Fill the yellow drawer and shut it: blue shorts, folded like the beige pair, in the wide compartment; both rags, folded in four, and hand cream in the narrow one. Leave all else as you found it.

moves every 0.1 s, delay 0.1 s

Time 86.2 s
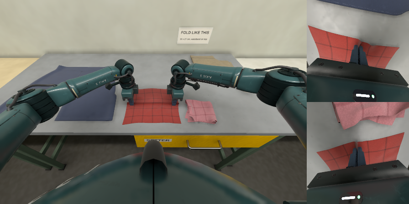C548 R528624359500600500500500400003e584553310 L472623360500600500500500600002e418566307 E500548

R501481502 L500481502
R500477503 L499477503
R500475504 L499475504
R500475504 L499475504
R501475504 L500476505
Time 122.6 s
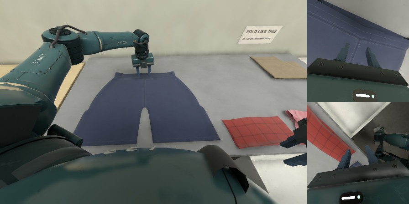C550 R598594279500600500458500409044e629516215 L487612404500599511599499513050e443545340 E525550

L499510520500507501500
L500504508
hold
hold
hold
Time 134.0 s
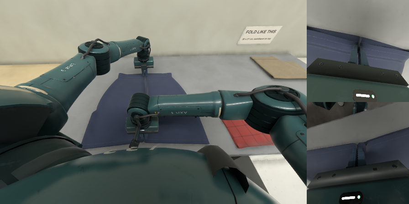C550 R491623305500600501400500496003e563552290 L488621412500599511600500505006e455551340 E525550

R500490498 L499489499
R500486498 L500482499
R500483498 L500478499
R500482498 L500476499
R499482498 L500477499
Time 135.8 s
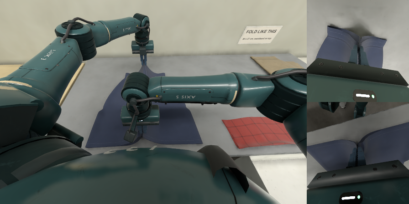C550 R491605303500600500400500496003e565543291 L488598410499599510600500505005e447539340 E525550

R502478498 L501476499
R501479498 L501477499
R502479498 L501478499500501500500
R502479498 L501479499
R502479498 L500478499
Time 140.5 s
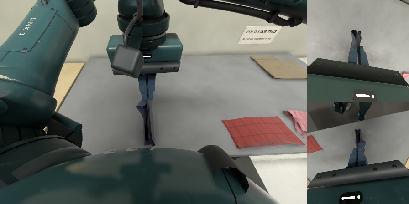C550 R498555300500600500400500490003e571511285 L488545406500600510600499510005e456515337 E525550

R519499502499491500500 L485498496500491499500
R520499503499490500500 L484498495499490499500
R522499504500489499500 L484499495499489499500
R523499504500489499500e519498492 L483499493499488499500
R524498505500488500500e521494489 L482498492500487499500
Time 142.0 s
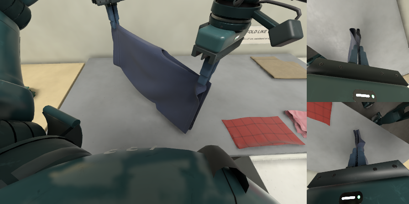C550 R534553313499600500427499431003e597514274 L462544389499600506573496569005e419516330 E525550

R521499519500485500500 L486499478499485499500
R520500520500486500500 L488500477499485499500
R519500520500486500500 L489500476498485499500
R517500520500486499500 L490500476498485500500
R516500521501486499500 L491500476499486500500
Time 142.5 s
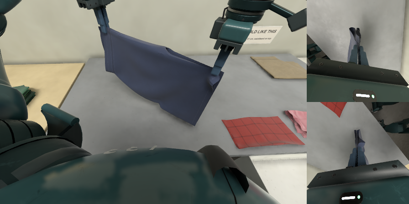C550 R545553324499600499448499414003e599515274 L455544378500600504552496585005e408519324 E525550

R514500521501486500500 L493500475499486500500
R513499521500487500500 L494499475499486500500
R512499521500487499500 L495499476499486500500
R510500520500488499500 L496500476499487499500
R509500520501488500500 L497500477498488499500
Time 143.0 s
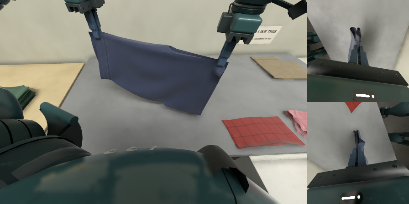C550 R552553335500600499471499404003e596517276 L452544365500600503529497596005e400522319 E525550

R507500519501489500500 L498500478498488500500
R507499518500489500500 L500500479498488500500
R505499517500490499500 L500500479499489500500
R504500516501491499500 L500500481499490500500
R503500515501492500500 L501500483499491500500
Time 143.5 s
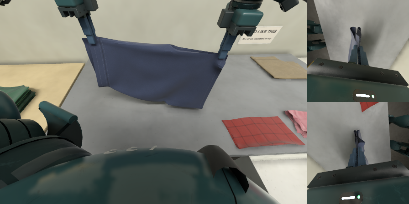C550 R556553345500600499491499400003e589518280 L451544354500600501509499600005e395524315 E525550

R503499514500492500500 L501500484499492500500e496497494
R503499512500493500500 L501500486499493500500e497497495
L500500491499495500500
R501500502
L500500499
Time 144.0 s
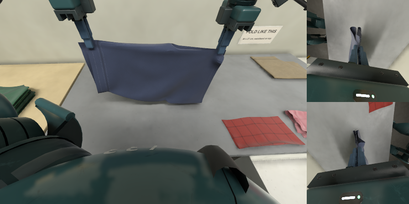C550 R557553351499600499504499400003e583518283 L452544347501600501496499600005e394523313 E525550

R501500500500500499500
hold
hold
hold
hold
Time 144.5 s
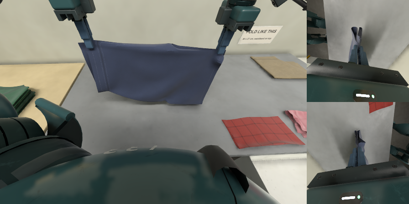C550 R557553351500600499504499400003e582518284 L452544347501600500496500600005e394523313 E525550

hold
L500500500
R502499500 L501500501 B499500502
R505499499500501500500 L503500502500501501500 B499500504
R507499498 L505500503 B498500505
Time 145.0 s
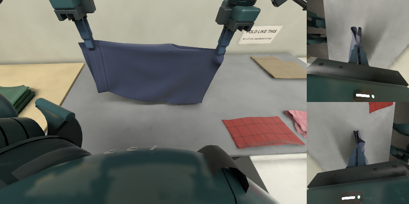C550 R557553352500600499504499400003e582518283 L452544347500600500496500600005e394523313 E525550

R508500498500502500500 L507500504500501500500 B498500507
R510500498 L509501504499501500500 B497501509
R512500498501502500500 L510501505499502500500 B497501511
R513500497500503500500 L512501507500502500500 B497501512
R515500497500503500500 L514500507500503500500 B496501514
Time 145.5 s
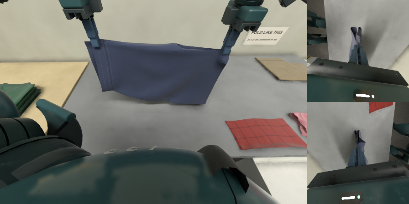C550 R562553351500600500502500400003e586518282 L457544349500600500499500600005e397521315 E525550

R517500496500503499500 L516500508500503500500 B495501515
R518499495500504499500 L517500508500503500500 B495501517
R520499495500504500500 L519500508500503500500 B495501518
R521499495500504500500 L520501509500504500500 B494501519
R522500494500504500500 L522501510500504501500 B494501521
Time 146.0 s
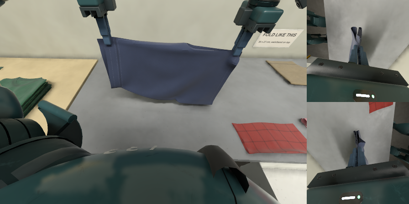C550 R572553348500600500495500400003e592518279 L467544354501600500505500600005e404517321 E525550

R522499493500505500500 L523500509500504500500 B494501522
R524500493500505500500 L524500509500504500500 B494501522
R525500492500505499500 L525501509500505500500 B493502523
R524499491500504499500 L526501509500505500500e522491509 B493502524
R524499490500504500500 L526501509500505500500 B493501524
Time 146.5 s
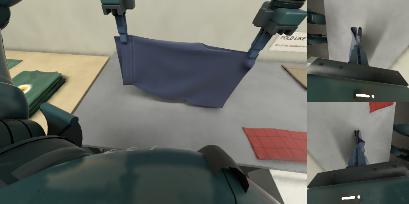C550 R583553345500600500487500401003e599519275 L478544358500600500513500599005e414514326 E525550

R525499490500505500500 L527500509500504500500 B492501525
R525500489500505500500 L528500508500504500500 B492501524
R524499489500505500500 L527501507500505500500 B493502525
R524499489500505500500 L527501507501505500500 B493502525
R524500489500505500500 L527501507501505500500 B493502525
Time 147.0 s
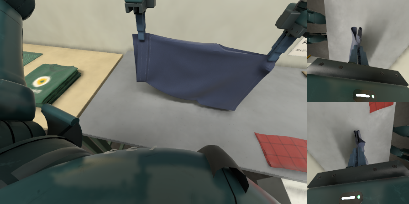C550 R597553339499600500477500403003e607519268 L494544363500600500523500597005e429511331 E525550

R523500488500505499500 L527501506500505500500 B493501523
R522499488499505499500 L526500505500504500500 B493501523
R522500488499504500500 L526501505500504500500 B493501523
R521500488500504500500 L525501504500504500500 B494501522
R519499488500504500500 L524500504500504500500 B494501521
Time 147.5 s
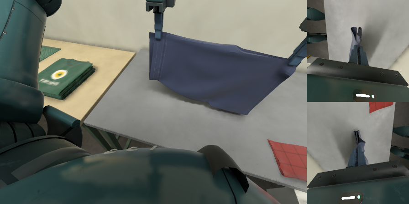C550 R608553334500600500470499405003e613520262 L507544365500600500530500595005e441510334 E525550

R519499489500504500500 L523500503500504500500 B494502520
R517499490500504500500 L521501502500503500500 B494502519
R515499490500504499500 L519501502500503500500 B495501518
R514500490500503499500 L518501502500503500500 B495500516
R514500491500503500500 L517501502500503500500 B496501514
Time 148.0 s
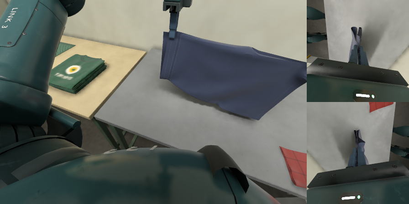C550 R617553328500600500463500407003e617521256 L519544367500600500537500593005e454510335 E525550

R512500492 L515500501500502500500 B496501513
R509500493500502500500 L512500501500502500500 B497501512
R508500493500502500500 L510501501 B497501510
R507499494500502500500 L509501501501501501500 B498500508
R506499496 L507500501501501501500 B498500506
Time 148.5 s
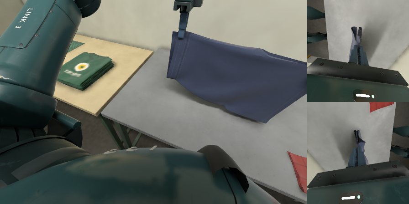C550 R623553324500600500459500409003e620521252 L527544367501600499541500591005e462510334 E525550

R504500497 L504500500500501500500 B499500504
R502500498 L502500500 B499501502
hold
hold
hold
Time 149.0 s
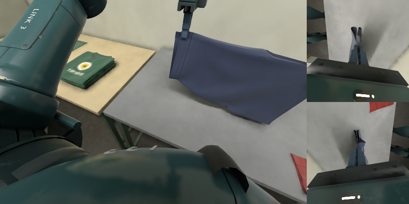C550 R624553323500600500458500409003e621521251 L529544367500600500543500590005e465510334 E525550

R500500500 L500500500
hold
hold
hold
hold
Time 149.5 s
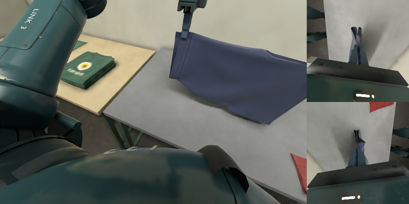C550 R624553323500600500458500409003e621521251 L529544367500600500543500590005e465510334 E525550

hold
E490498
E465491
E432483
E406476
E397474
E411477
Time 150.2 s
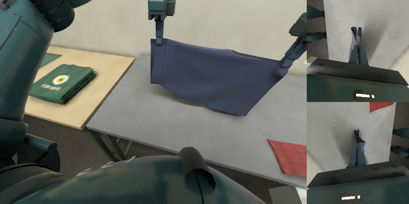C546 R595554353500600500485500401003e611523283 L491545369500600500516500599005e438511319 E509546

E442485
hold
hold
hold
hold
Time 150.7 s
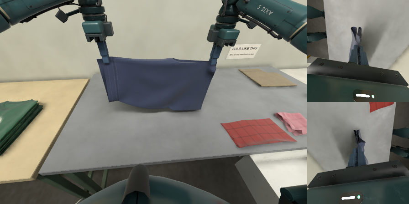C542 R561556372500600500510500401003e595524309 L457547362500600500490500600005e419512300 E494542

hold
hold
R500500508504500500500 L499500508504500500500
R500500516507500501500 L498500516507500501500
R500500519508500501500 L497501519508500501500
R500499519509500501500 L498501519509500501500
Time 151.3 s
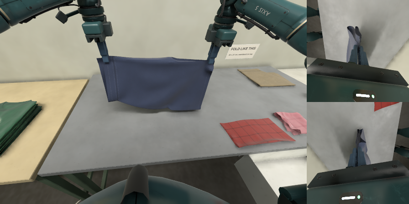C542 R561556377499600506510506401003e594524309 L456547366500600506490494599005e419512300 E494542

R500499519509501500500 L497501519509500501500
R500500519509501500500 L497500519509500502500
R500502520509500500500 L497502520509499502500
R500503520509500501500 L497503520509499501500
R499504521509500501500 L497504521510500501500
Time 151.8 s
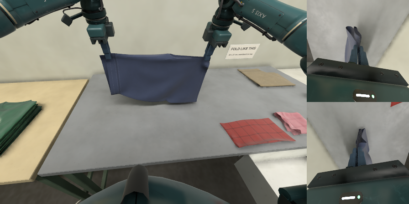C542 R560556387498598522510522403003e593525310 L455548376498598521490478597005e420513300 E494542

R499504520509500501500 L497504521510500501500
R499504520509500500500 L497505520509500501500
R500504518509500501500 L497504518508500501500
R501506507506501500500 L498506506506500501500
R502508493 L500508492
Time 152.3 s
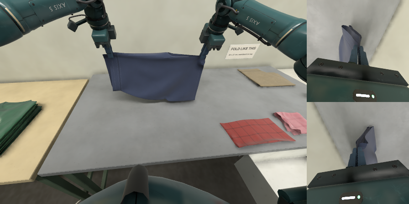C542 R559559396496593536510536407003e592527311 L454550386497593536491464593005e421515301 E494542

R502509485501500500500 L500508484501499500500
R503509484 L501507483
R503510484 L502509483
R503511484501500500500 L501510483501500500500
R503511483 L500510483
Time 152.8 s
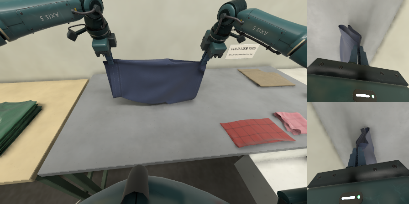C542 R560564389496593538509538408003e600530307 L455555378496593538491462592005e413516298 E494542

R503511482501501500500 L501510482501500500500
R503515481 L502514481501500500500
R503519480501500500500 L501517479
R503520480 L501519478501500500500e485501491
R503520480501500500500 L502519478
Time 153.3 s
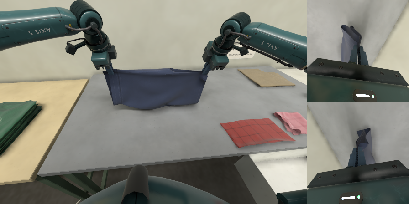C542 R561571380496592540509540409003e609534301 L456563369496592540491460591005e405517295 E494542

R503520479 L502519479501500500500
R503519481501500500500 L501518480
R502512488 L500512487
R501505494
hold
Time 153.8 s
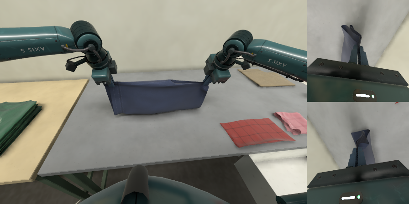C542 R562580371496591541509542410003e616538294 L456571361496591541491459591005e399519292 E494542

hold
R501500500
hold
hold
R502508492 L501507491501499501500
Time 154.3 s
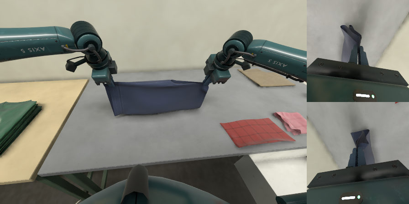C542 R562580371496591541509541409003e616538294 L456571361496591541491459591005e399519292 E494542

R503516483501500500500 L502515482502499501500
R503520479 L502519479502500500500
R502519480502501500500 L501518480
R502519481 L501519480501500500500
R503519481501500500500 L502518481
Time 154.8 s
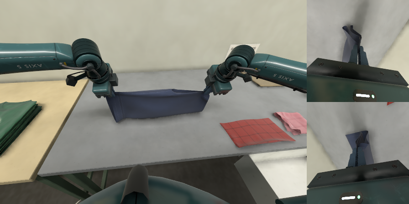C542 R563588363496590543509543410003e620541289 L457579352496590543491457590005e396521290 E494542

R503519481501500500500 L502519480502500500500
R503519481501500500500 L501519480
R502519481501500500500 L501518481
R502519481502500500500 L502517481501500500500e498503499
R503520480 L502519480
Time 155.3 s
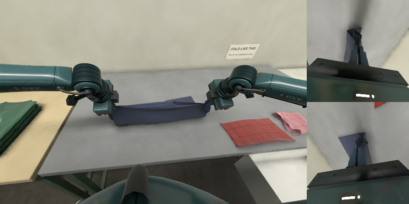C542 R564598353495589545509545411003e625544282 L458590343496589545491455589005e393525288 E494542

R503519481501500500500 L502518480502500500500
R502519482501500500500 L501518480
R502518481502500500500 L501518480502500501500
R502517481 L502519480
R503518481501500500500 L503519480501500500500
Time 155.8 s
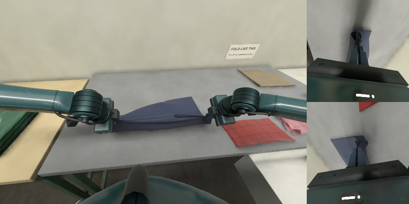C542 R565608343495588548509548413003e628546275 L459600332495588548492452587005e392529288 E494542

R502519482501500500500 L502519481501499500500
R502518482502500500500 L501519480502499500500
R502515484502500500500 L502518480502500500500e503510504
R502513487502500500500 L502517481502500500500
R502513488502500500500 L502517482502500500500
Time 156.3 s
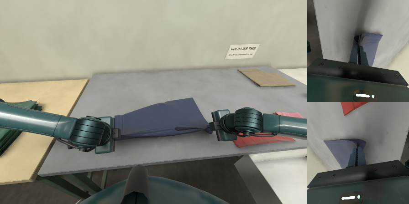C542 R566617334495586551509551414003e630548270 L460610322495586551491449586005e392536290 E494542

R502512488502500500500 L501517482502500500500
R502510489502500500500 L501517481502500501500
R501508491502500500500 L502515481503500501500
R501505493503500501500 L501512485
R501502496 L500508489502499500500
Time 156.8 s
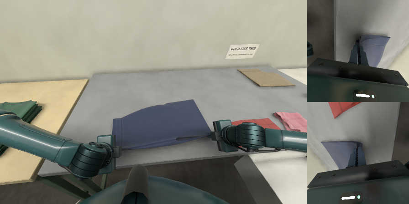C542 R566622329494584554509554416003e631549266 L461619312495584554492445583005e395544293 E494542

L500504494
hold
hold
R500500500
R500500500500500500521 L499499500500500500519
R500499500 L499498500499500500500
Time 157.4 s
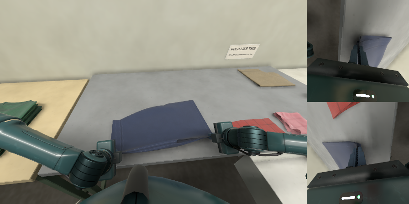C542 R566623328494583555508555417003e631549265 L462621310495583556491444583005e396548293 E494542

R500497500499500499500 L500497500
R500497500 L500497500499500500500
R500498498499500500500 L500498499
R501497495496501500500 L500497496496500500500
R501496491493501499500 L501496492493501500500
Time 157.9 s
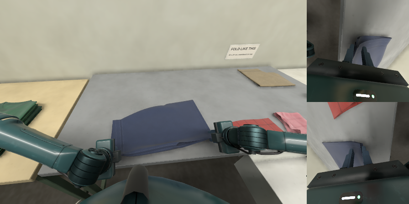C542 R566622327494584554509554416024e631548265 L461620310494584554491446583024e395547293 E494542

R501495489492500499500 L501495490492501499500e499488499
R501495490492499499526 L501494491492500499526e498489499
R504490495491497498500 L499491494491497498500
R507485501490494497500 L498487498490494497500
R509482504489493496500 L497485500489493497500
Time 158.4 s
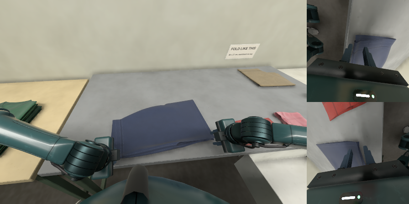C542 R567618323496591542511542410038e632547264 L461616306496591542490458590037e393541292 E494542

R509482504489493496500 L497485500489493497500
R508482504489493497500e499493508 L497485499490493497500
R507483504490493497500 L498486499490493497500
R504489503494496498500 L499492500494495498500
hold
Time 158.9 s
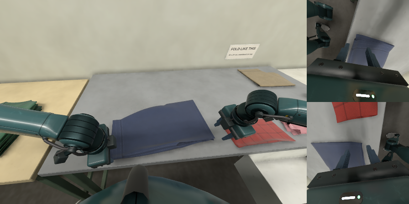C542 R572609325498597523525523406050e631544266 L460609305497597523475477594050e389535287 E494542

R501500500
R501500500500500500500
R500500500
R498500502500499500514 L501500500500499500514
R491500510499493499500 L510500503498493499500
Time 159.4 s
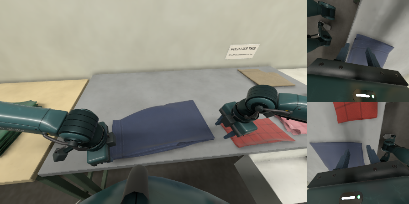C542 R572608325498598520527520406050e631544267 L460608305497598521473479594050e389535287 E494542

R483500520498486498500 L521500506497487498500
R478501526497483497500 L526500508497483497500
R477500526497482497500 L526500508497482497500
R477499524498482497500 L526500507497483497500
R478499525498483497500e479497533 L527500508497483497500
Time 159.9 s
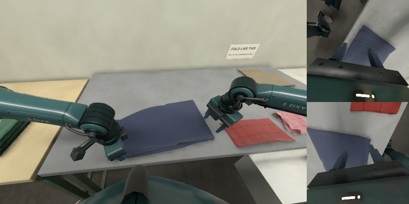C542 R563608336497599515552515416064e623545285 L471608309497599516448485584064e401537297 E494542

R478500525497483497500 L527500509497482498500e527501516
R478500525498483497500 L526500508497483498500
R478500525498482498500 L527500507497483497500
R478501525497483498500 L526500507497483497500
R478500525497483497500 L526500508497483497500
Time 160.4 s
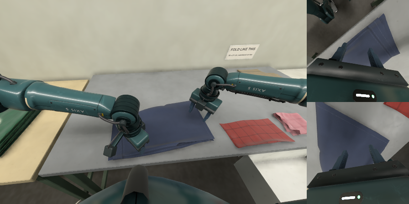C542 R552609349498599510574509434064e613544298 L485609312497599510426491567064e412540303 E494542

R477500525498482497500 L527501508497482497500
R475503523499482498500 L526503509498482498500
R473506520499482499500 L526505509498483499500
R473509518498483499500 L526507509498483499500
R472509518498483499500 L526507509498482499500
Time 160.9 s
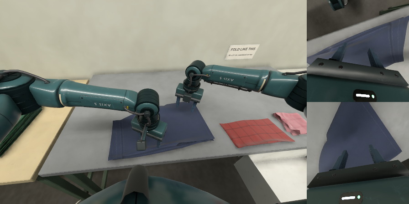C542 R539610361499600506592503461064e597546310 L499610317499600505408497539064e425543307 E494542

R472509518499482499500 L525507509498482500500
R472508518499482500500 L525507509498483500500
R472508518499483500500 L526507509499483499500
R472508518499483499500 L525507509499482499500
R472509518499482499500 L526507510498482499500
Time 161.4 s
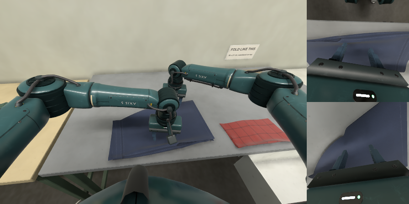C542 R524615371499600502600501492064e578549318 L512614321499600502400499508064e439548309 E494542

R474508516499483499500 L524506509498484499500
R483505510499489500500 L515504505499490499500
L505501502
R500500501501500500500
hold
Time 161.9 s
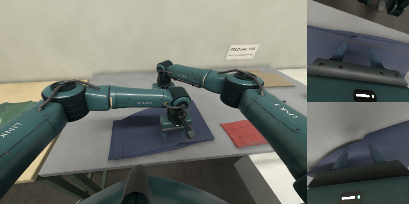C542 R514618377500600499599500515064e562551320 L522616325500600499401500485064e449551309 E494542

R501501500 L500501500500500500503
R501505499 L499506501
R501511498 L499511501
R501514498 L499514502
R501513499 L499514502
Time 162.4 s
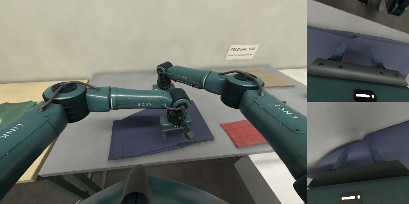C542 R514620377500600500599500515064e562552320 L522618325500600500401500485067e449552309 E494542

R500511499 L500511501
R500509499 L500509500
R500509500 L500508499
R500509501 L500508500500500500497
R500509500 L500508500
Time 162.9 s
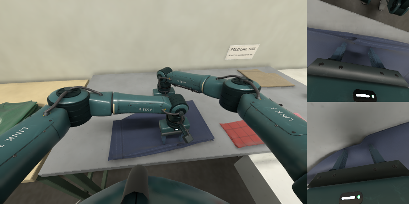C542 R514626376500600500599500515064e561555320 L521624325500600500401500485067e449555308 E494542

R500509500 L500508500
R500510500 L500507500
L500507500
hold
hold
